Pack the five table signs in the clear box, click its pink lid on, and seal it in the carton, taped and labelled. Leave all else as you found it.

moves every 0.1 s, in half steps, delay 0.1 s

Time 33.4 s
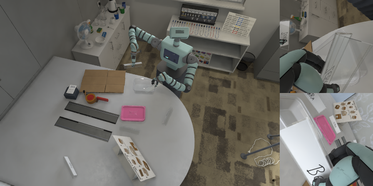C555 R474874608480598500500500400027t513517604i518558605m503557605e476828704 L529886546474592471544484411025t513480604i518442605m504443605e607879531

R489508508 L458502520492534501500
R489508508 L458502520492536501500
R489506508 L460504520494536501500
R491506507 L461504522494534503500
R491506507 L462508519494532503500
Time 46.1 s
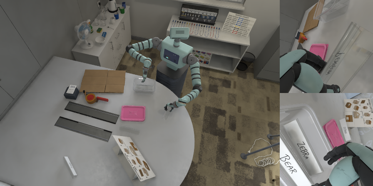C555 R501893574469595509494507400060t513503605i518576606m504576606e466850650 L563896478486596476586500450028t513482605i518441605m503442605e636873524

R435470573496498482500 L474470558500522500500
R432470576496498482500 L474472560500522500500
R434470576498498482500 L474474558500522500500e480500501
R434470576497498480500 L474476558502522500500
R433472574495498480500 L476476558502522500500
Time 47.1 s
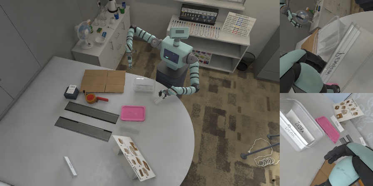C555 R467879611500600500500500400063t513501605i518577606m504577606e477828706 L549882507479596482562499421028t513482605i518441605m503442605e630869523

R504498497500500500500
hold
L504496501500502502500
hold
L503496504500500500500
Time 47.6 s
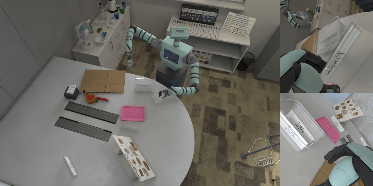C555 R467879611500600500500500400063t513501605i518577606m504577606e477828706 L548883507478596483561500421028t513482605i518441605m503442605e629869523

hold
hold
hold
R504496499 L504498499
R506496499 L506498499
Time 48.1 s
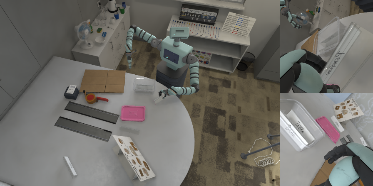C555 R467879611500600500500500400063t513501605i518577606m504577606e477829706 L548883507478596483561500421028t513482605i518441605m503442605e629870523

hold
hold
hold
L475502540502512500500
L450506577502526502500
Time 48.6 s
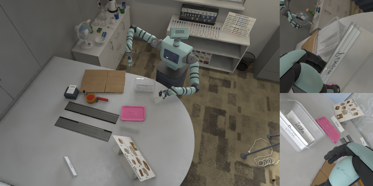C555 R468879610500600500500500400063t513501605i518577606m504577606e476829706 L547883510478596484558500418028t513482605i518441605m503442605e627870523

L442506591502532502500
L440504591504532501500
L440504591504530501500e430512520
L442504591504530501500
L444506590504532501500
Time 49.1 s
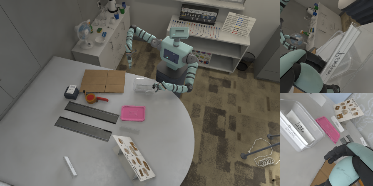C555 R467879611500600500500500400063t513501605i518577606m504577606e476829706 L531885533474596494534503406028t513482605i518441605m503442605e614872526

L443506588504532501500
L443506588505530503500
L443506588505530503500
L445506586504530501500
L450514579504526501500
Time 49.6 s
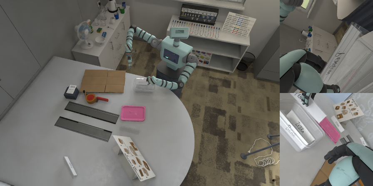C555 R467879611500600500500500400063t513501605i518577606m504577606e476829706 L514888558473596506504507400028t513482605i518441605m503442605e593872535

L467544553502518502500
L487572526500508502500
L499580508500502502500
L504578499
L506566499
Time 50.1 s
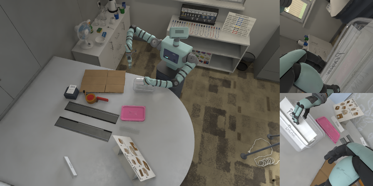C555 R467879611500600500500500400063t513501605i518577606m504577606e476829706 L507907568474596511492509401028t513482605i518441605m503442605e584880547

L504552501
L502540502
L502530500t502489498i499507498m500504499e500518514
L504514499t501496500i500502500m500501500e497512510
Lt500501500i500499500m500499500
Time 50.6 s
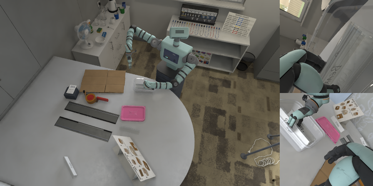C555 R467879611500600500500500400063t513501605i518577606m504577606e476829706 L507918569473596511492509401028t512482605i518441605m503442606e585885550

Lt500501500i500499500
Lt501502500i500498500m500498500
Lt501502500i500498500m500498500
Lt501505500i500495500m500494500
Lt500504500i500496500m500496500
Lt500501500i500498500
hold
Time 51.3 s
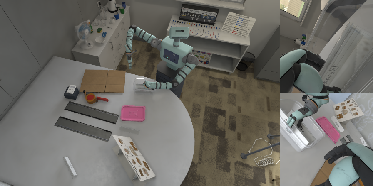C555 R467879611500600500500500400063t513501605i518577606m504577606e476829706 L507918568473596510492509401040t513488605i518435606m503435606e585886550

L504488501
L502450502
L504410499t500502500i500498500m500498500
L514400496502496500500t500507500i500493500m500492500
L525408491504490499500t500507500i500493500
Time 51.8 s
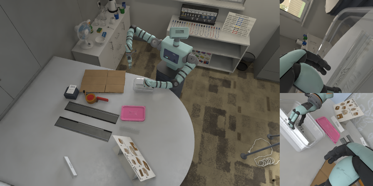C555 R467879611500600500500500400063t513501605i518577606m504577606e476829706 L507905568473596510493508401041t513488605i518434606m503434606e585879545

L544426482506482499500
L563442473508474499500
L574454468510468499500
L580462465510466497500
L582464465510466497500
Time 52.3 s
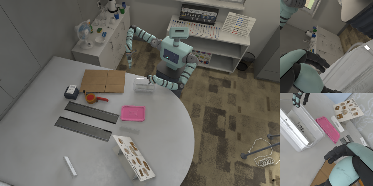C555 R467879611500600500500500400063t513501605i518577606m504577606e476829706 L519889563471595509513513402053t513494605i518428606m503427606e598879535

L582464465512464498500e589510472
L582464465512464496500e590506478
L582464465512466496500
L582462465512464496500
L582462463510464497500
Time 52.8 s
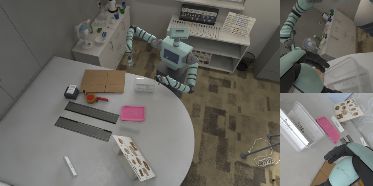C555 R467879611500600500500500400063t513501605i518577606m504577606e476829706 L541879553470595508545521414053t513494605i518428606m503427606e624880527

L582464463510464499500
L582464465510464499500e594484505
L582462465510464497500e590480510
L580462465512464496500
L580464465512464496500
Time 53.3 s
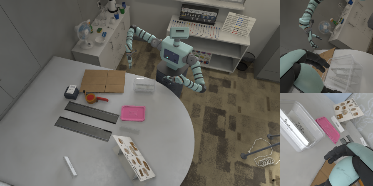C555 R468879611500600500500500400063t513501605i518577606m504577606e476829706 L563869542469595506573527437053t513494605i518428606m503427606e651875527

L580464465510466497500
L580462465510464497500
L580462465510464497500e578472538
L580462463510464499500e568478541
L580464463510464497500e564478544
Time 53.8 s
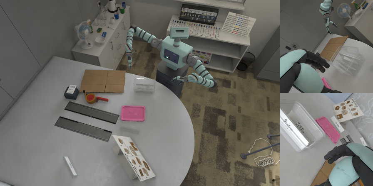C555 R468879611500600500500500400063t513501605i518577606m504577606e476829706 L587858531469595504591531471053t513494605i518428606m503427606e679866538

L580462465510464497500e556478543
L580462465508462497500e548484540
L580462465508464497500e539486535
L580462465510464497500e533484532
L580462465510462497500e531482532
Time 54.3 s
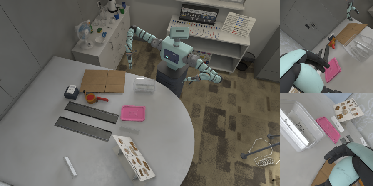C555 R468879611500600500500500400063t513501605i518577606m504577606e476829706 L609848521469595502595531507054t513494605i518428606m503427606e692862549

L580462465509462495500e526480527
L580462465509464495500
L580462463510464497500
L580462463510462497500
L580462465508462497500
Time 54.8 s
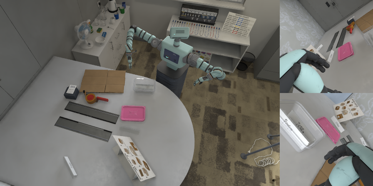C555 R468879611500600500500500400063t513501605i518577606m504577606e476829706 L629839512471596501588527538054t513494605i518428606m503427606e697858554

L580462465508464497500
L580462463510462497500
L580462465510462497500
L580462465509462495500
L580460463507462495500
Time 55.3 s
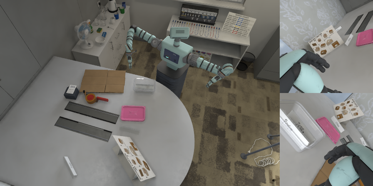C555 R468879611500600500500500400063t513501605i518577606m504577606e476829706 L653828501472596500567520571054t513494605i518428606m503427606e699847557

L580460465508462497500
L578462465510462497500
L580464465510462497500
L580462465508462497500
L578462465507462495500
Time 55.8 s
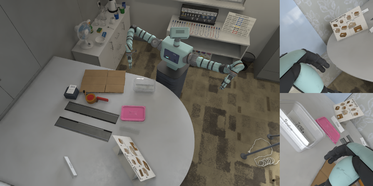C555 R468879611500600500500500400063t513501605i518577606m504577606e476829706 L675818491474597500539511591054t513494605i518428606m503427606e696834556

L578462463507462495500
L574466466507464495500
L544478482505478495500
L514492496
hold
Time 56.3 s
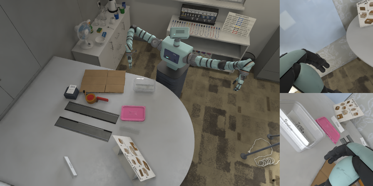C555 R468879610500600500500500400063t513501605i518577606m504577606e476829706 L691811483476597500514503599054t513494605i518428606m503427606e689821554

hold
hold
hold
L499496504
hold
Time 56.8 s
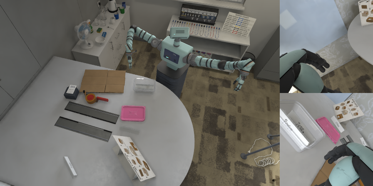C555 R468879611500600500500500400063t513501605i518577606m504577606e476829706 L692811483477597499513504599054t513494605i518428606m503427606e689821554

hold
hold
B500501499
B500504498
B500509496
B500513493
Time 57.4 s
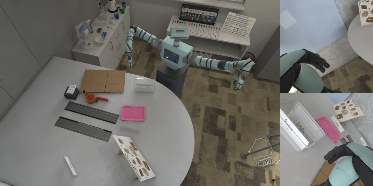C555 R468879611500600500500500400063t513501605i518577606m504577606e478829705 L691810483477597499514504599054t513494605i518428606m503427606e690821552

B501517490
B501522487
B501527485
B501531483
B501534481
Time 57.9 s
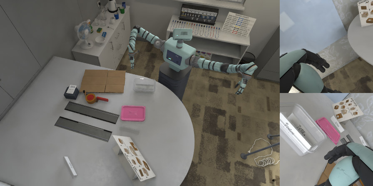C555 R475879609500600500496500400063t513501605i518577606m504577606e488829703 L693810472477597500518504598054t513494605i518428606m503427606e694821542

B502538479
B502542476
B502546474
B502549473
B503553471
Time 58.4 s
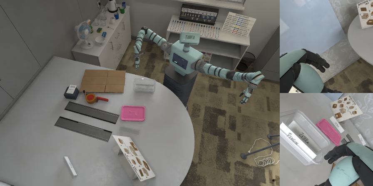C555 R492879604500600500486500401063t513501605i518577606m504577606e517829695 L695810446477597502527504596054t513494605i518428606m503427606e704821512

B503556469
B503558467
B503560466
B503563465
B504565464
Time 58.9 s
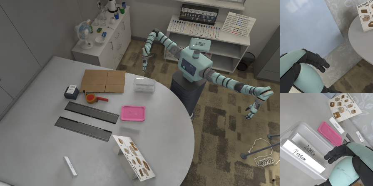C555 R512879594500600500474500403063t513501605i518577606m504577606e549829682 L694811412478597505539504592054t513494605i518428606m503427606e711821476

B504567463
B504568461
B504569461
B504571461
B504571460
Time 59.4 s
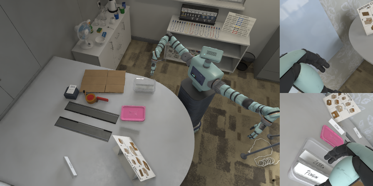C555 R534879580500600500460500408063t513501605i518577606m504577606e584829661 L688811373479597509552504585054t513494605i518428606m503427606e713821434

B505572459
B505571460
B504571460
B504570461
B504571461
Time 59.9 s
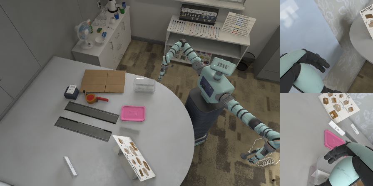C555 R555879561500600500446500416063t513501605i518577606m504577606e617829634 L674811333480597512565504576054t513494605i518428606m503427606e709821389

B504569461
B504567462
B504566463
B504564464
B503562465
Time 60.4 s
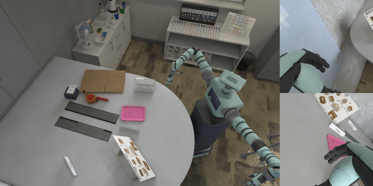C555 R571879543500600500435500424063t513501605i518577606m504577606e638829610 L658811301482597515575504566054t513494605i518428606m503427606e701821356

B503560467
B503557468
B503554469
B503551471
B502548473
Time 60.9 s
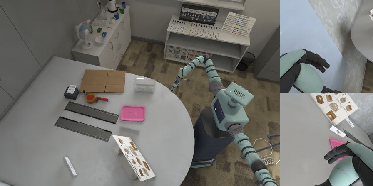C555 R583879522500600500425500434063t513501605i518577606m504577606e662829577 L636811270484597517583504555054t513494605i518428606m503427606e685821316

B502545475
B502541478
B501537480
B501533481
B501529484
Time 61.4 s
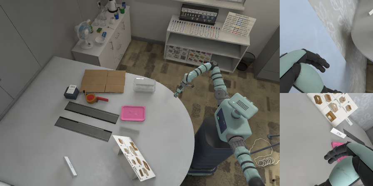C555 R590879508500600500419500441063t513501605i518577606m504577606e673829556 L619811252486597518588504548054t513494605i518428606m503427606e673821294

B501525486
B501520488
B501516491
B500512494
B500507496
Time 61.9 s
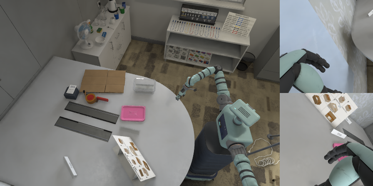C555 R593879500500600500417500445063t513501605i518577606m504577606e678829545 L610811243487597519590504543054t513494605i518428606m503427606e667821284

hold
B499504495
B497509485
B496516474
B495523465
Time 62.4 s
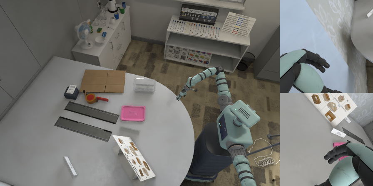C555 R596879501500600500415500447063t513501605i518577606m504577606e681829543 L606810244487597519591504541054t513494605i518428606m503427606e664821282

B494528456
B493534447
B491539440
B491543434
B491546429
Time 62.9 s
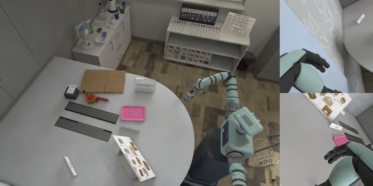C555 R618879496500600500406500465063t513501605i518577606m504577606e713829517 L575811242492597521598504521054t513494605i518428606m503427606e636821268

B490548425
B490550423
B491550423
B491549424
B490548426
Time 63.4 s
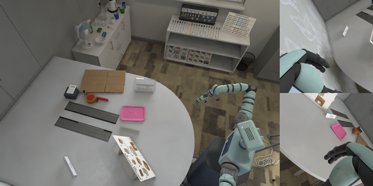C555 R646879484500600500400500494063t513501605i518577606m504577606e743829476 L531811253498597523600504492054t513494605i518428606m503427606e596821260

B491545430
B492541436
B492538442
B493533449
B494527458
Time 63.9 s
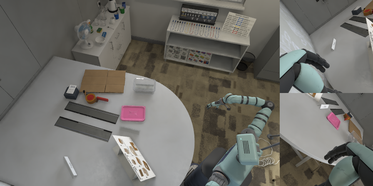C555 R666879467500600500402500519063t513501605i518577606m504577606e758829437 L497811272504597523594504467054t513494605i518428606m503427606e564821262

B495521468
B497514478
B498507488
B498503494
B497506490
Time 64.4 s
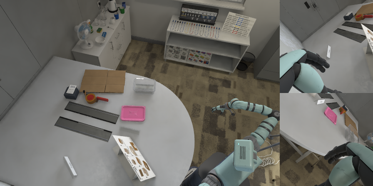C555 R672879459500600500404500528063t513501605i518577606m504577606e761829424 L485811282506597522591504459054t513494605i518428606m503427606e554821265

R504498501 B493513479
B489520468
B486527458
B483533448
B481539439
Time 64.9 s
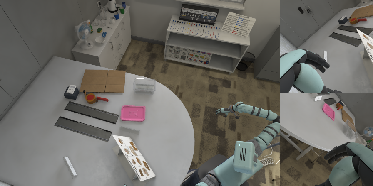C555 R681879451500600500407500538063t513501605i518577606m504577606e765829406 L479810292508597521587504450054t513494605i518428606m503427606e543821267

B480543433
B478545429
B477547425
B477549424
B477548425
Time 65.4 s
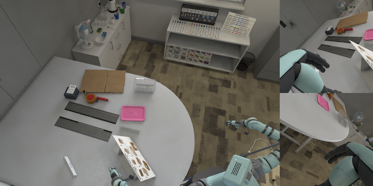C555 R696879415500600500422500563063t513501605i518577606m504577606e763829343 L457811322514597518568504427054t513494605i518428606m503427606e509821282

B478546427
B479544431
B481541437
B483536444
B485530452
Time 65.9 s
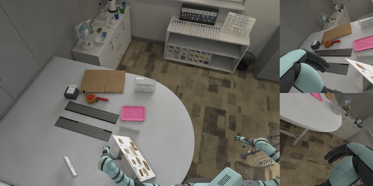C555 R700878383500600501440500580063t513501605i518577606m504577606e751829303 L445811350518597514549504413054t513494605i518428606m503427606e490821297

B488524462
B491517472
B494510484
hold
hold
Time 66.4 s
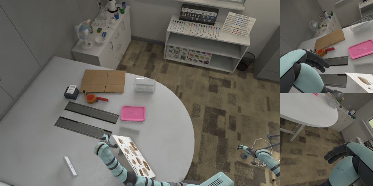C555 R700878366500600500451500587063t513501605i518577606m504577606e739829279 L442811368520597512537504407054t513494605i518428606m503427606e480821309

hold
hold
hold
hold
hold
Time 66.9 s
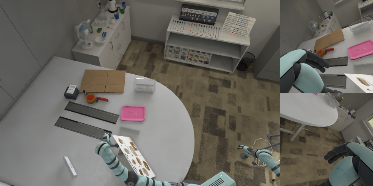C555 R701879367500600500451500587063t513501605i518577606m504577606e739829280 L443811369520597512537504407054t513494605i518428606m503427606e480821309

hold
hold
hold
B500502502
B497512510
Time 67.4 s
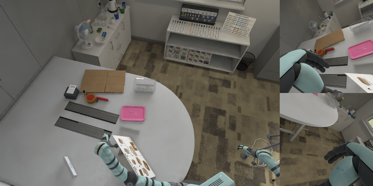C555 R700879367500600500451500587063t513501605i518577606m504577606e739829280 L443811368520597512537504407054t513494605i518428606m503427606e480821308

B494527521
B492538529
B491540532
B492534527
B495520515
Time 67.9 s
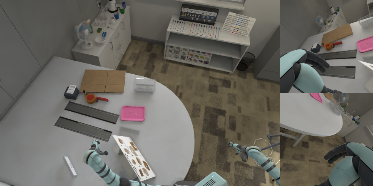C555 R678879373500600500444500583063t513501605i518577606m504577606e724829290 L422811353519597513544504410054t513494605i518428606m503427606e463821297

hold
hold
hold
hold
hold
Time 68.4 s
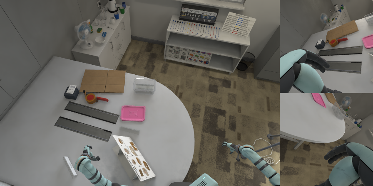C555 R673879374499600500442499581064t513501605i518577606m504577606e719829291 L417809348517598514547504412054t513494605i518428606m503427606e457821292

hold
hold
hold
hold
L514494500500498502500
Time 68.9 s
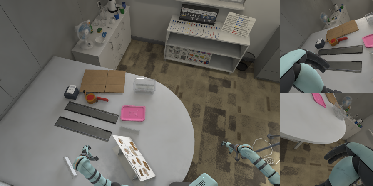C555 R669878374501600500442500581064t513501605i518577606m504577606e719829292 L412812348519597514547503412054t513494605i518428606m503427606e457821292

L490522499505486505500
L455554498511472509500
L435568497515468508500
L431570495515468508500
L437564496515468506500
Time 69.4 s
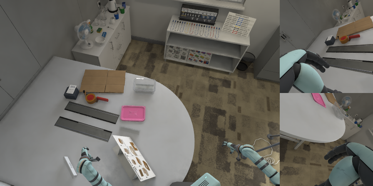C555 R671879374500600500442500581064t513501605i518577606m504577606e719829292 L404823348509597525563514424054t513494605i518428606m503427606e452838285

L449556497517468506500
L460544499519468504500
L464536501520468499500
L462534501522470497500
L460534501522470497500
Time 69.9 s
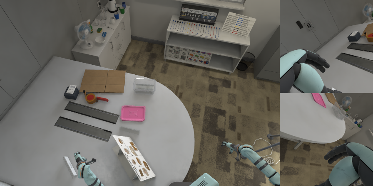C555 R671879374500600500442500581064t513501605i518577606m504577606e719829292 L389837348497591542583526450054t513494605i518428606m503427606e451853281

L458532500522470497500
L458532500522470497500
L460532501522470497500
L464532501522470497500e503526495
L466534499522470497500
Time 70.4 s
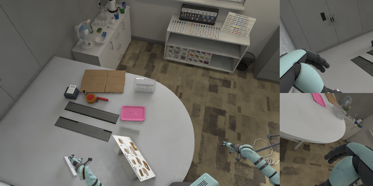C555 R670879374500600500442500581064t513501605i518577606m504577606e719829292 L377847349486581557594529482054t513494605i518428606m503427606e452861280

L465538495522470497500
L466548486522470495500
L469558478519470493500
L474568469517468494500
L475574463517466494500
